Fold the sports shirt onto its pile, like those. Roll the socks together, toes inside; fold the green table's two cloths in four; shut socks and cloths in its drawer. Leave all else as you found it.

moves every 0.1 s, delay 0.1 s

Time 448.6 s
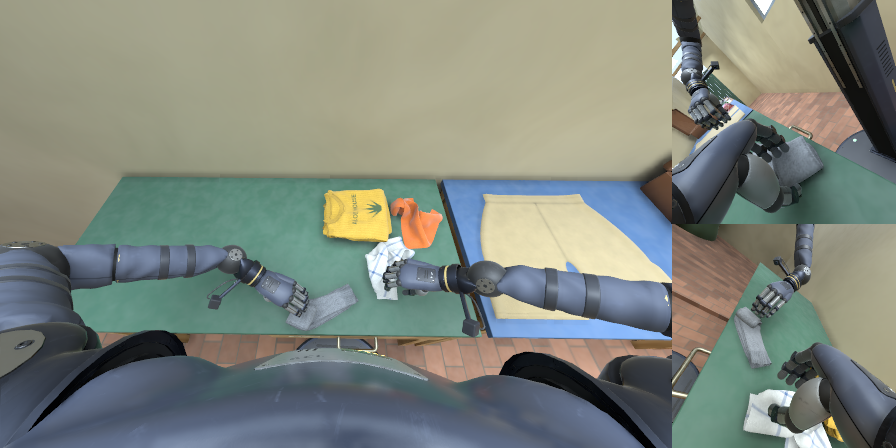C558 R543653294480598506406479527035t515522625i521571625m504571625r487573622l472574609e635568256 L469670284527595486415531543045t515484624i521423625m504423625r487423622l472420609e381582280 E503558

L501511500
L500509499
L500507500t500499500r500502500l500503500
L500504500t500494500i500502500m500501500r500505500l500506500
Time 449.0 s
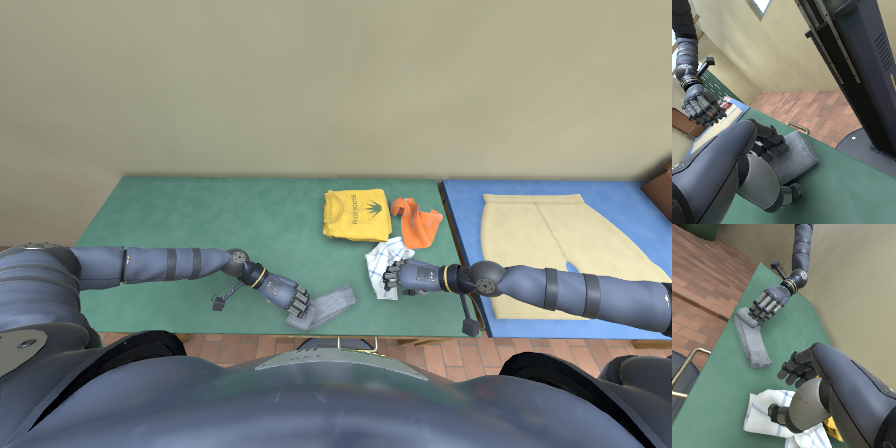C558 R543653293480598506406479527035t515522625i521571625m504571625r487573622l472574609e635568256 L469674284527595486415531543045t515484624i521423625m504423625r487423622l472420609e382584280 E503558

L501502500t500497500i500503500m500503500r500503500l500504500
L501500499500500501500t500497500i500501500m500501500r500504500l500503500
Lt501493499i500504500m500503500r500503500l500503500
L501500499501500501500t500497500i500504500m500504500l500502500
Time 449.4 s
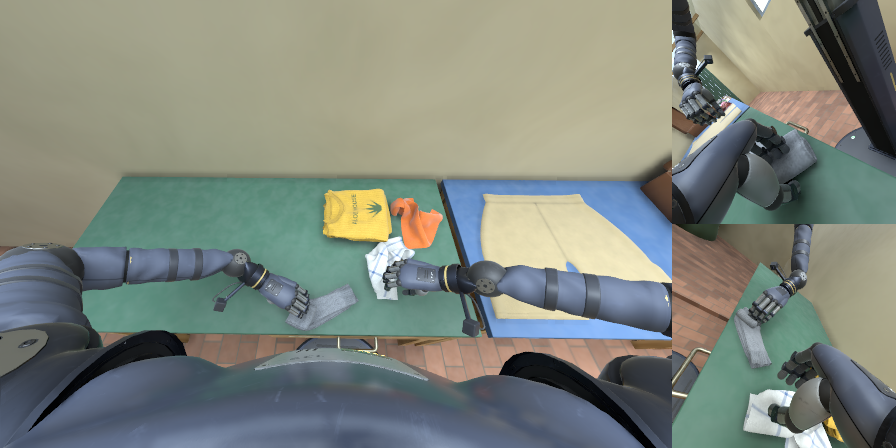C558 R543653293480598506406479527035t515522625i521571625m504571625r487573622l472574609e635568256 L469675284526595486415530543040t515480624i521425625m504425625r487427622l472426609e383585281 E503558

L501500500t500496500m500505500r500503500l500503500
L501499500i500504500m500505500
L501499499500500501500i500501500m500501500r500504500l500504500
L501500499t500493499i500503500m500501500r500504500l501504500
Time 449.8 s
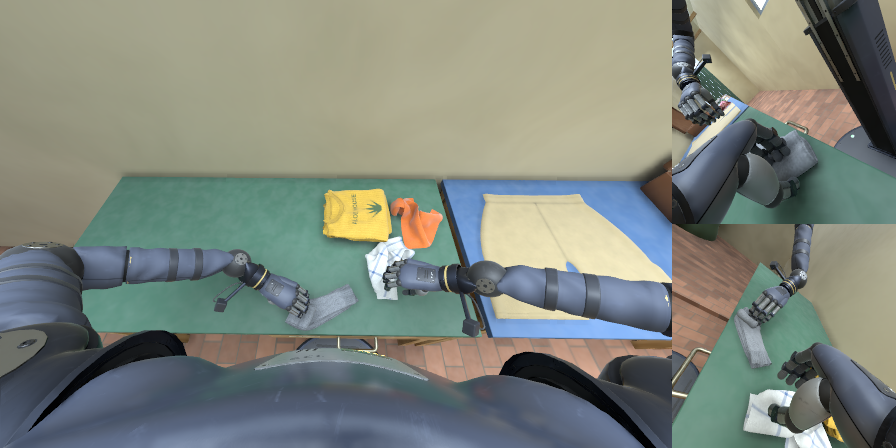C558 R543653294480598506406479527035t515522625i521571625m504571625r487573622l472574609e635568256 L469675284526596487415529544030t515475624i521430625m504431625r487431622l472429609e383584281 E503558

L501500499501500501500t500496500i500504500m500505500r500505500l501505500
L501500499m500505500
L501500499500500501500t500498501i500504500m500505500r500504500l500504500
L501500500500500501500t500497500i500504500m500505500
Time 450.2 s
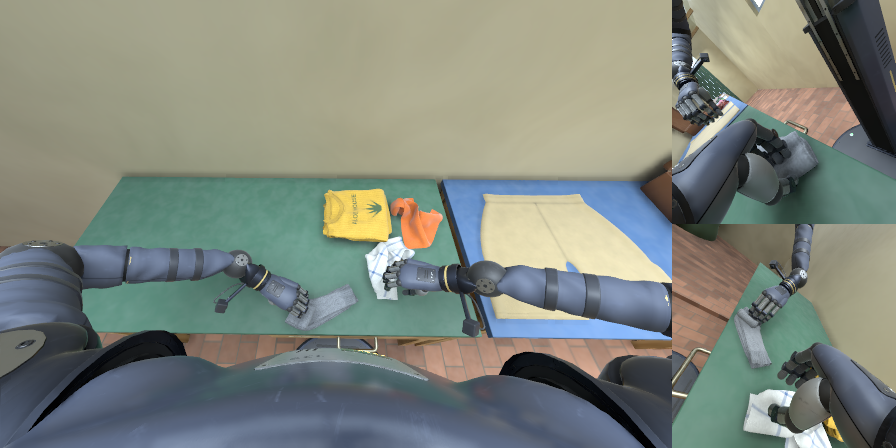C558 R543653293480598506406479527035t515522625i521571625m504571625r487573622l472574609e635568256 L470675284524596488414527544022t515471624i521434625m504435625r487436622l473434609e383584281 E503558

L501500500t500496500i500504500m500505500r500504500l500504500
L501500500501500501500t500495500i500504500m500505500
L501500499i500504500m500505500r500504500l500504500
Lt499496500i500504500l500503500
